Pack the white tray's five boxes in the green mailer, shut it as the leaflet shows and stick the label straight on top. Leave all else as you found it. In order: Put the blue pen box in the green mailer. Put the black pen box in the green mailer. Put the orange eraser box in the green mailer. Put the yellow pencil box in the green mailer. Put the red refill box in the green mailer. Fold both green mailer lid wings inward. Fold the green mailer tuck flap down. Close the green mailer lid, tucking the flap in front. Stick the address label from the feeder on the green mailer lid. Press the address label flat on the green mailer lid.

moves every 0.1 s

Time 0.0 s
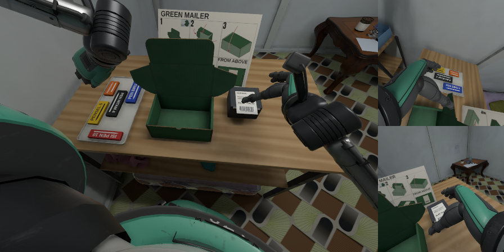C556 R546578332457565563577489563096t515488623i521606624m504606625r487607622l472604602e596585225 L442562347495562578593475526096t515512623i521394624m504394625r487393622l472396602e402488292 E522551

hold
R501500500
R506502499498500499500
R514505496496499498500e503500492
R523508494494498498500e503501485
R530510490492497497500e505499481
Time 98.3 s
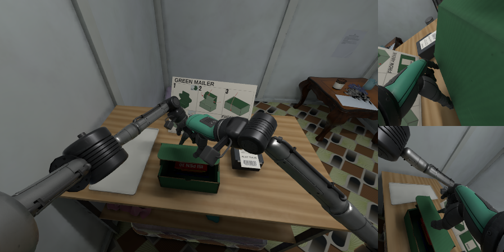C543 R498589329470594519445467577047t515504625i515589625m506543574r490541566l478539559e589589258 L503638363493599485401495513072t515512623i515394623m506457574r490460566l478461559e450569303 E507541

R502494519501531495500
R502495519501531494500
R502496519501531494500
R502497518501528495500
R502498515501524495500
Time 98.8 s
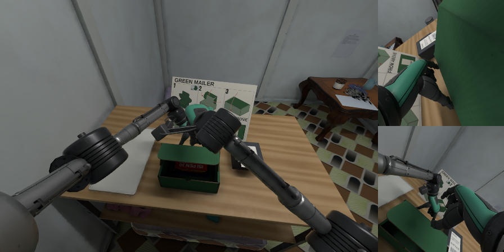C543 R500586339492595532492468594047t515504625i515589625m506543574r490541566l478539559e571592266 L503638363493599485401495513072t515513623i515394623m506457574r490460566l478461559e450569303 E507541

R501499512500519495500
R500499509500514497500
R500500504500508498500
hold
hold
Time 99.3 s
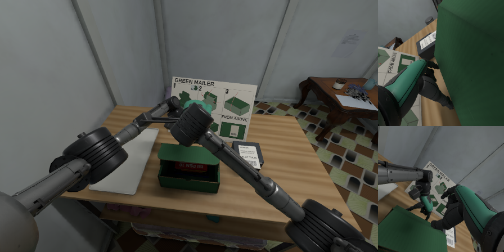C543 R501585343504594533511467594047t515504625i515589625m506543574r490541566l478539559e563590270 L503638363493599485401495513072t515513623i515394623m506457574r490460566l478461559e450569303 E507541

hold
hold
hold
hold
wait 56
R498507494501500500500
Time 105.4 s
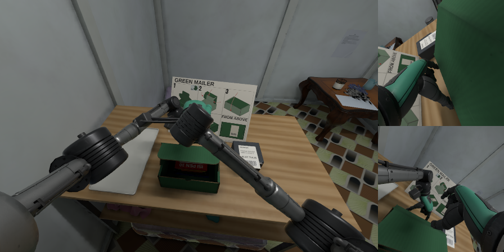C543 R501586343504594533511467594047t515504625i515589625m506543574r490541566l478539559e563590271 L503638363493599485401495513072t515513623i515394623m506457574r490460566l478461559e450569303 E507541

R497514487503501500500
R496517484504501500500
R496518484503501499500
R497519486
R498520489501500500500
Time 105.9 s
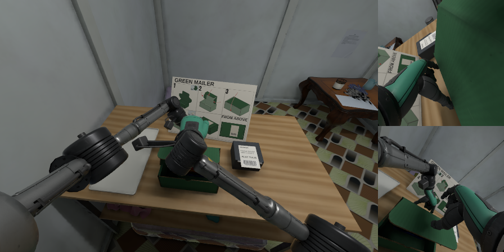C543 R499594336505593537511463592047t515504625i515589625m506543574r490541566l478539559e565595264 L503638363493599485401495513072t515513623i515394623m506457574r490460566l478461559e450569303 E507541

R499522491
R499523493t500501500i500498500e507504491
R500522497t500502500i500496500
R500522499t500508500i500490500m500500498r500500498l501500499
R501519502t501515500i501485500m501500497r500500497l501500497
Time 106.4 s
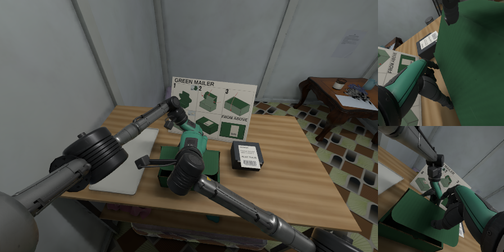C543 R499606333504593537511463592043t515506625i515584625m506543574r490541566l479539559e568597259 L503638363493599485401495513072t515513623i515394623m506457574r490460566l478461559e450569303 E507541

R501517504t501513500r500500497
R501516505t501517498i501486498m500500497r500500497l501500497
R501517504t500499499i499503500m500500503r500500502l500500503
R501517503t500501500r500500503l500500503 Li501500500
R501518504t500499500i499508501r500500502l500500502
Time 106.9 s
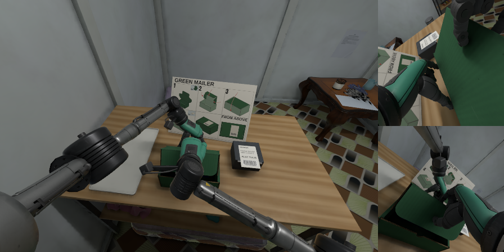C543 R499615335504593537511463592030t515514624i515575625m506543573r490540565l479539559e569598257 L503638363493599485401495513072t515513623i515395623m506457574r490460566l478461559e450569303 E507541

R501517504i499504500r500500501l500500501e502500499 Lt501499500
R501517503t500502500i500501500e502500499
R501518501t500504500e502501497
R501518499t500505500i500501500 Lt503499501
R500515496t500505500i500501500 Li502500500
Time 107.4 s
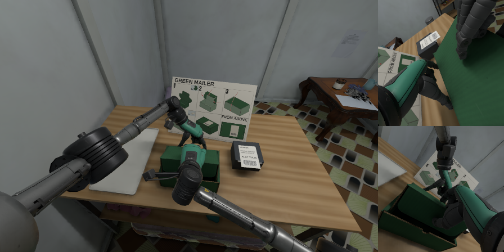C543 R499623335504593537511463592034t515512624i515579625m507543574r490540566l479539560e570599255 L503638363493599485401495513072t514512623i515394623m506457574r490460566l478461559e450569303 E507541

R500511493500501500500t500503500i500502500 Li502502500
R499509490496501500500t500503500 Lt503500500i502503501
R499509487493500501500t500501500i500503500 Li501504502
R499511486491500501500t500501500i500502500 Li501506502
R499514488491500501500t500497500i500501500 Li500507502
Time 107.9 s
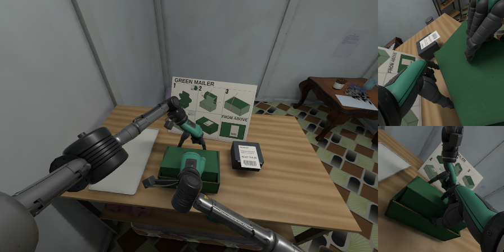C543 R498629329504596529512471595037t515513624i515587625m507544575r490540566l479539560e570600252 L503638363493599485401495513070t516512623i516398625m506457574r490460566l478461559e450569303 E507541

R498516490492500501500t500494500i500500501 Lt499500500i499498500
R498516492493500501500i500499500 Li499494499
R499511496i501496500 Li499494498
R500504499498500500500i501494500
Ri501494500
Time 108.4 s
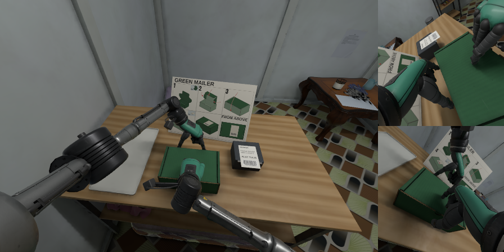C543 R498635326503598520513480597044t515508624i515590625m507544575r490540566l479539560e568601250 L503638363493599485401495513070t515512623i515398625m506457574r490460566l478461559e450569303 E507541

Ri501493501
Ri501492501
R500501499
R500503500i500494500
R500504500
